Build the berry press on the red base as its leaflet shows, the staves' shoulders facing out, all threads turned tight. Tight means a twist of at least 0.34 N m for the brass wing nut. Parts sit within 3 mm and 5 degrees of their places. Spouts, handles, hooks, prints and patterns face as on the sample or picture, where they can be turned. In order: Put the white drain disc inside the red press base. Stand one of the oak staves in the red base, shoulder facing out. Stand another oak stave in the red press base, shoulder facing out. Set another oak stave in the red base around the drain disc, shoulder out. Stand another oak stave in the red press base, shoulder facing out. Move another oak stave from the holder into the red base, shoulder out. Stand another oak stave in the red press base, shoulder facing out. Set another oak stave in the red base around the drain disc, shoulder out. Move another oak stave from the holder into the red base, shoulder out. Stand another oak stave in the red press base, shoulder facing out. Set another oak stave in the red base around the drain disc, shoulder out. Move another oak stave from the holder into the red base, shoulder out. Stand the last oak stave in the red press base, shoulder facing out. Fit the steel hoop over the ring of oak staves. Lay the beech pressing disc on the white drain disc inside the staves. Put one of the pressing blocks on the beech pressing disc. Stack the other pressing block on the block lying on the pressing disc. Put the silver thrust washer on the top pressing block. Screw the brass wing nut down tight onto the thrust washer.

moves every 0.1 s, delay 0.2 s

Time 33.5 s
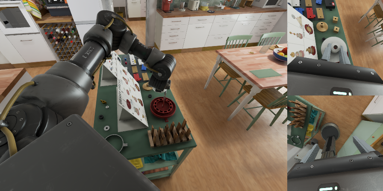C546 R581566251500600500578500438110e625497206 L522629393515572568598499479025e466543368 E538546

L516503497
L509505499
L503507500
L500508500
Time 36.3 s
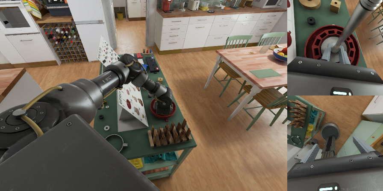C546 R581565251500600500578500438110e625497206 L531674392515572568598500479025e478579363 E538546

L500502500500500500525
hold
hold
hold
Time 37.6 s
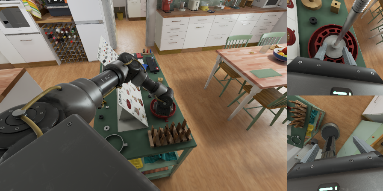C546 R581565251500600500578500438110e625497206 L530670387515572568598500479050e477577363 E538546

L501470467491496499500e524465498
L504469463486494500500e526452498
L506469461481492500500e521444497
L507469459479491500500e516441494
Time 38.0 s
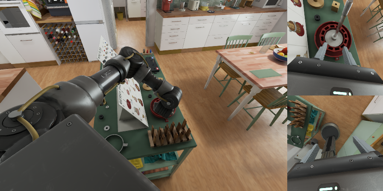C546 R581565251500600500578500438110e625497206 L529657374515576563598496481050e482569363 E538546

L507470458478491501500e510448493
L507469457477490501500e502461495
L508468457477490501500e495470498
L508469458478490502500e498469495
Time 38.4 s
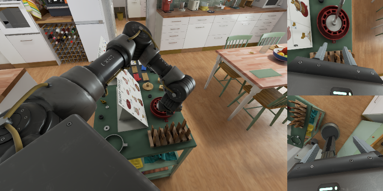C546 R581566251500600500578500438110e625498206 L531646359510589544599493493050e488547362 E538546

L507473460479490503500e500475494
L507479463482491503500
L505495475487494502500
L503508488493497501500
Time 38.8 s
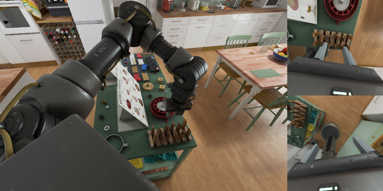C546 R581565251500600500578500438110e625497206 L535632340503599512599496511050e488534359 E538546

L500510497
hold
hold
L500499499
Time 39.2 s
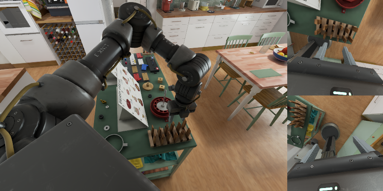C546 R581565251500600500578500438110e625497206 L536632333500600501598499518050e488536360 E538546

hold
hold
L507504506500500501478
L514510512
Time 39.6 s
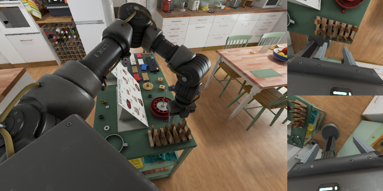C546 R581565251500600500578500438110e625497206 L536632333501600501598499518050e488536360 E538546

L523516518
L530520523
L535522527
L535524528e526519487
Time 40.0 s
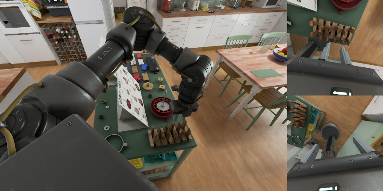C546 R581565251500600500578500438110e625497206 L540635336499600500598500517031e492539359 E538546

L530528524e523520488
L522531518e520522489
L511533510
L504530504
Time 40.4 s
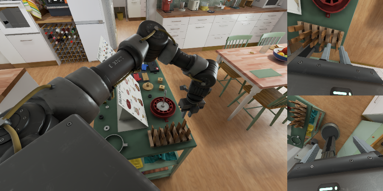C546 R581565251500600500578500438110e625497206 L554645347499600500598501518028e502548354 E538546

L500525500
L499518500
L500509500
L500503500
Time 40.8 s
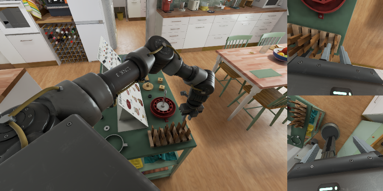C546 R581566251500600500578500438110e625498206 L558659351499600500598501517028e506557351 E538546

hold
hold
L500500500500500500472
hold
hold
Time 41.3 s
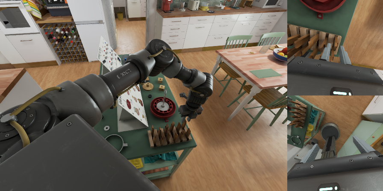C546 R581566251500600500578500438110e625498206 L558662351500600500598500517028e506559351 E538546

hold
hold
hold
L500498500
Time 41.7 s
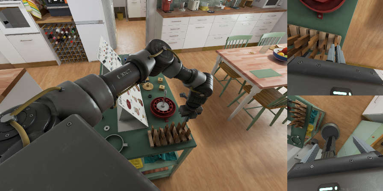C546 R581566251500600500578500438110e625498206 L558662351500600500598500517005e506559351 E538546

L500490500
L500479500500502500500
L499468500499509500500
L499461499499518500500
L500455499500526500500
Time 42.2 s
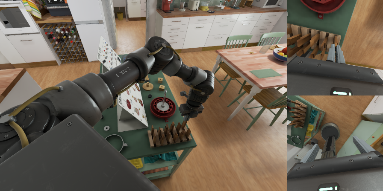C546 R581566251500600500578500438110e625498206 L558658351500600501599500516005e505556351 E538546

L499453500500532500500
L497454503500535500500e493456496
L493459507499535500500
L485471515499534501500
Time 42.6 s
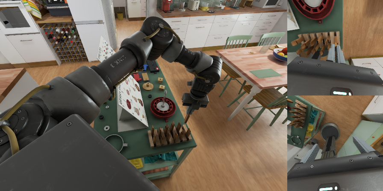C546 R581566251500600500578500438110e625498206 L558639351500600500598500481005e503541352 E538546

L476482524500535500500e478483509
L470491531500535500500e470493516
L466495535500535500500e466500519
L465497536500535500500e466503518
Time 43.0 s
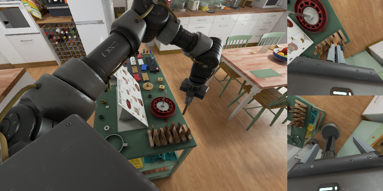C546 R581565251500600500578500438110e625497207 L552626357500600500576500435005e496528353 E538546

L466500534500534500500e468506516
L474510527500527500500e475514514
L482523518500519500500e486520511
L491533509500510500500
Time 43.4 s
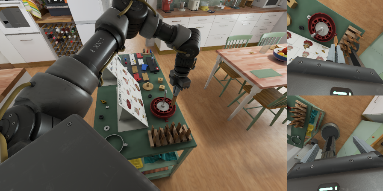C546 R581565251500600500578500438110e625497206 L538625372500600500535500406005e482529360 E538546

L498538503
L500538500
L501533500
L500524499e502523502
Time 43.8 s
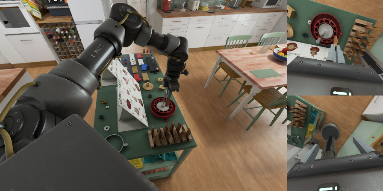C546 R581566251500600500578500438110e625498206 L533638377500600499518499402005e480539364 E538546

L499514499e499517502
L499507499e499509501
hold
hold
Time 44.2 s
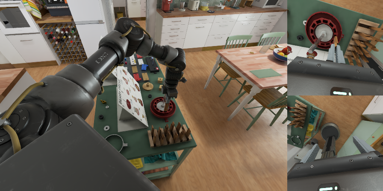C546 R581566251500600500578500438110e625497206 L533648377500600499518499402005e480548365 E538546

hold
hold
hold
hold
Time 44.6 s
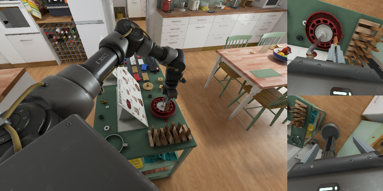C546 R581565251500600500578500438110e625497206 L533649377500600500518500402005e480548365 E538546

hold
L501500502
L501501503
L501504502
L500506501
L500508500
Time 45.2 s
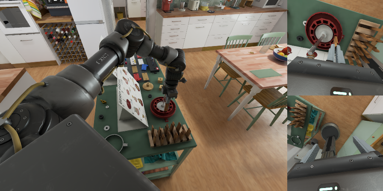C546 R581565251500600500578500438110e625497206 L533649377500600499518499402005e481548365 E538546

L500509500
L500511500
L500511500
L500509500
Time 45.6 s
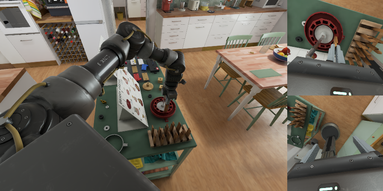C546 R581565251500600500578500438110e625497206 L533652377500600499518499402005e482551364 E538546

L500505500
hold
hold
L500500500500501500523
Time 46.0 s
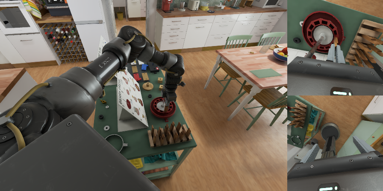C546 R581565251500600500578500438110e625497206 L533656378500600499518499402005e482553364 E538546

hold
hold
hold
L500498500
L500489499
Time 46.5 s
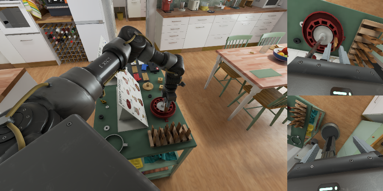C546 R581565251500600500578500438110e625497206 L533656378500600499517499401028e482553364 E538546

L500479498500497500500
L504476491500487500500
L508479483500476500500
L511488476500468501500
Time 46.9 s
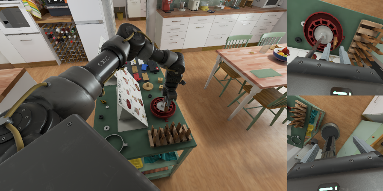C546 R581565251500600500578500438110e625497206 L533651377500600500519499402028e481550364 E538546

L512497474500464501500
L513502474500463500500
L512502474500463500500
L512502474500463500500
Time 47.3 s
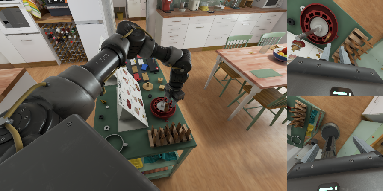C546 R581565251500600500578500438110e625497206 L538646368500600500558500419028e483550364 E538546

Re500500501 L512502474500463500500e514506494
L513501473500462500500e516499493
L513502473500462500500e516501491
L512508474500464500500e516508493
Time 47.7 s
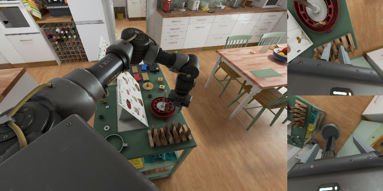C546 R581565251500600500578500438110e625497206 L543647357500600500592500460028e487554362 E538546

L511514477500468500500e517510492
L506522486500479500500e513512493
L502527495e509515495
L500525500e504516497
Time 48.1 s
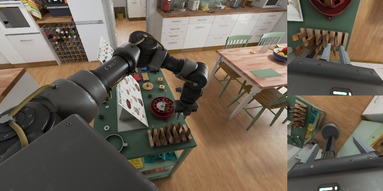C546 R581565251500600500578500438110e625497206 L548650347500600501599500511028e494556359 E538546

L500519501e499517499
L499511500500500500500
hold
hold
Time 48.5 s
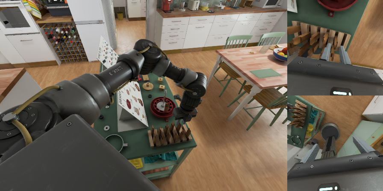C546 R581565251500600500578500438110e625497206 L549660345500600500598500518028e496563357 E538546

hold
L500500500500500500472
hold
hold
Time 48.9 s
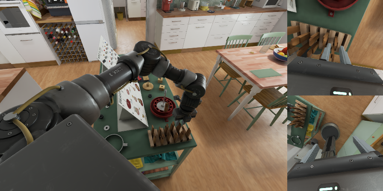C546 R581565251500600500578500438110e625497206 L549661345500600501598500519028e496563357 E538546

hold
hold
hold
L499498500
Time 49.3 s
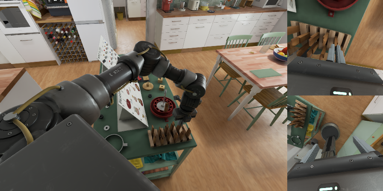C546 R581565251500600500578500438110e625497206 L549661345500600500598500519005e496563357 E538546

L500489500
L500478501500501500500
L500466500500507500500
L500457499500514500500
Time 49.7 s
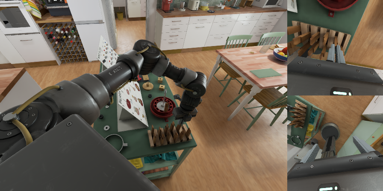C546 R581565251500600500578500438110e625497206 L549658345500600501598500518005e496562357 E538546

L500449499500521500500e497452500
L499445502499526500500e495446498
L496450514499530501500e490454499
L492461527500531501500e485466501
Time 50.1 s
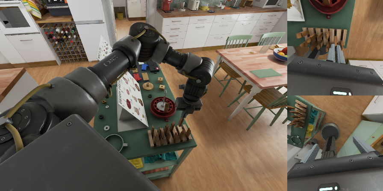C546 R581565251500600500578500438110e625497206 L549642345500600501600500500005e494549358 E538546

L489476541500529500500
L487489549500527500500
L486496552500526500500
L487499551500525500500
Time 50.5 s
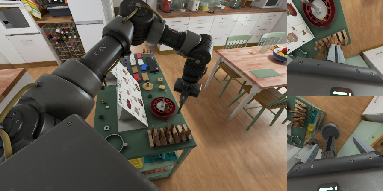C546 R581566251500600500578500438110e625498207 L545625359500600500588500453005e489533359 E538546

L489509542500521500500
L492520531501516500500
L496531516501509500500
L499537505
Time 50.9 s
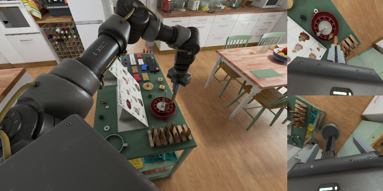C546 R581566251500600500578500438110e625498206 L540627378500600499568499427005e485533360 E538546

L500539500
L500536500
L500526499
L499515499
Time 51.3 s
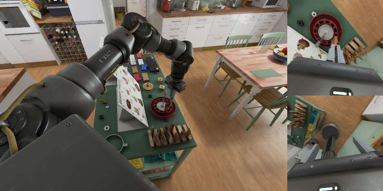C546 R581566251500600500578500438110e625498206 L539642381500600500564500424005e487543361 E538546

L500506499
L500503500
hold
hold
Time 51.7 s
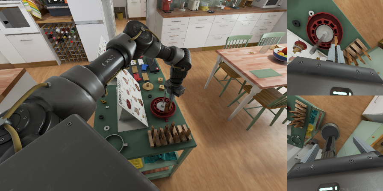C546 R581566251500600500578500438110e625498206 L539648381500600500565500424005e488548362 E538546

hold
L500500499
L501502498
L501504498
L500506499
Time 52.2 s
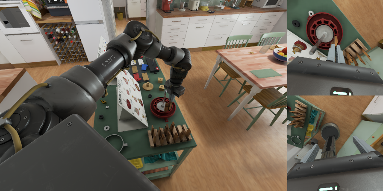C546 R581566251500600500578500438110e625498206 L539649380500600500565500424005e488549362 E538546

L500508500
L500509500
L500510500
L500510500
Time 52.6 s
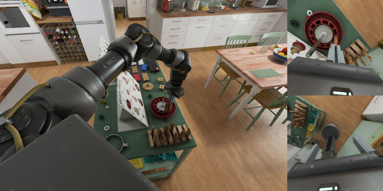C546 R581566251500600500578500438110e625498206 L540652380500600500565500424005e489551361 E538546

L500507500
L500505500
Le499506502
hold
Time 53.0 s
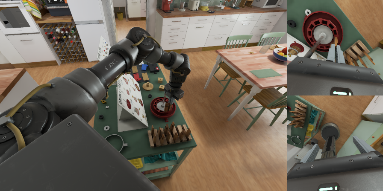C546 R581566251500600500578500438110e625498206 L540655380500600500565500424005e490553361 E538546

hold
hold
L500500500500500500523
hold
hold
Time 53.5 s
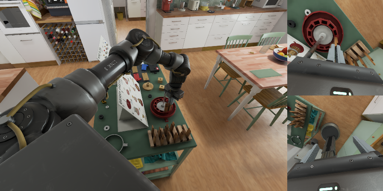C546 R581565251500600500578500438110e625497206 L540656380500600500565500424005e489555361 E538546

hold
hold
hold
L499494500
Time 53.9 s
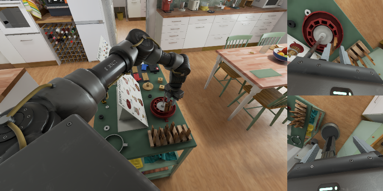C546 R581565251500600500578500438110e625497206 L540656380500600500565500424028e489555361 E538546

L499485499
L497478494500496500500
L492476484500489500500
L486481471500480500500
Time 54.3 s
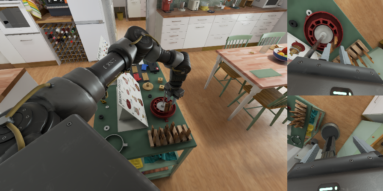C546 R581565251500600500578500438110e625497206 L539652380500600500565500424028e488553362 E538546

L480492459500472500500
L477500453500467500500
L476502450499466500500e480505507
L477503450499466500500
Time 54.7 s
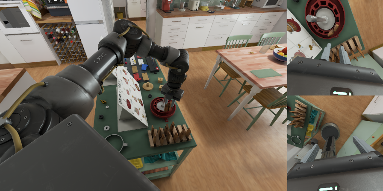C546 R581565251500600500578500438110e625498206 L534646369500600501583500444028e480548365 E538546

L477503450499465500500
L479508454499469500500
L483516464499475501500
L488524476499483501500
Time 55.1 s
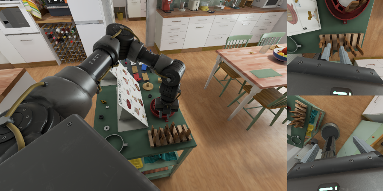C546 R581566251500600500578500438110e625498206 L523647346501600501600499496028e473552367 E538546

L495526490
L499525498
L500520500
L500513500
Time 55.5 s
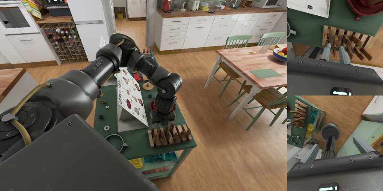C546 R581566251500600500578500438110e625498206 L519656337500600500599500516028e474560367 E538546

hold
hold
hold
L500500500
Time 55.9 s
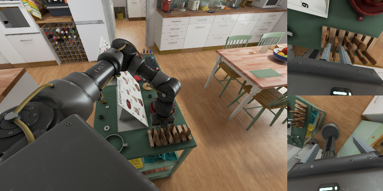C546 R581566251500600500578500438110e625498206 L519661337500600500599500516028e474565367 E538546

L500500500500500500472
hold
hold
hold
hold
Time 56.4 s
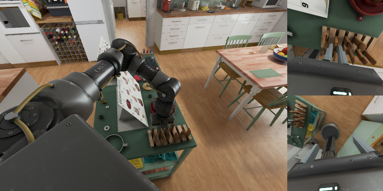C546 R581566251500600500578500438110e625498206 L519661337500600500599500516009e474565367 E538546

hold
L499495500e502492500
L499485500e500487501
L499473500500501500500e500479501
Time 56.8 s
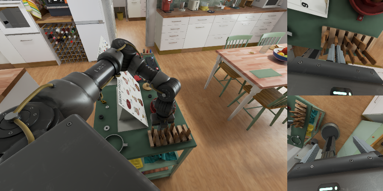C546 R581566251500600500578500438110e625498206 L519661337500600500599500516005e474565367 E538546

L499464499500503500500
L500455499500506500500e498460500
L500449500500508501500e498450498
L503449505500510501500e496452496
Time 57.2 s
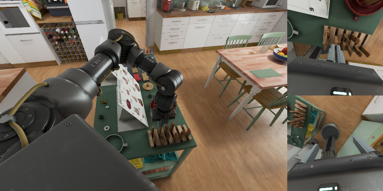C546 R581566251500600500578500438110e625498206 L519649337501600500599499513005e473556367 E538546

L508453515500511500500e493459495
L514466527500511500500e497464493
L519482539500510500500e502477494
L522494546500510500500e507492496
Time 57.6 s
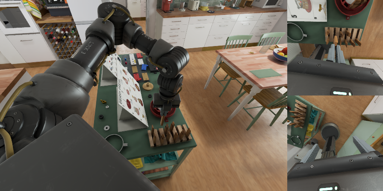C546 R581565251500600500578500438110e625498207 L521628342500600500600500498005e471536366 E538546

L523498548500509500500
L523498548501509500500
L523498547501509500500
L523498545501509500500
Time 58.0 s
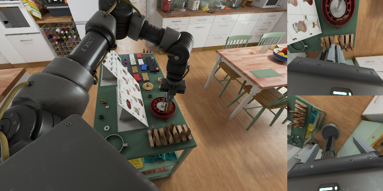C546 R581566251500600500578500438110e625498206 L531625360500600499599500484005e474531364 E538546

L523498546501509500500
L520505540501508500500
L515519530501506500500
L508532518
